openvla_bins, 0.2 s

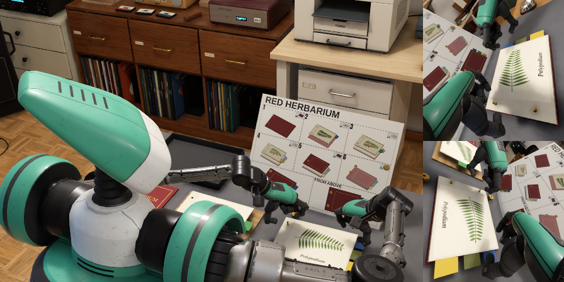R 369 248 1523, 5 79 61, -52 -50 69, 30, tips 16 16 107, 16 78 107, 6 44 74, -10 40 66, -22 39 59. L 205 221 1593, 12 81 57, -98 20 -8, 30, tips 16 -16 107, 16 -78 107, 6 -43 74, -10 -40 66, -21 -39 59. Base. Camera 1131, -7 -83 -56

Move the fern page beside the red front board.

128 137 134 127 129 130 77 128 128 128 128 128 128 128 128 128 128 128 128 128 128 128 127 135 133 127 127 128 79 128 128 128 128 128 128 128 128 128 128 128 128 128 128 128 128 128 128
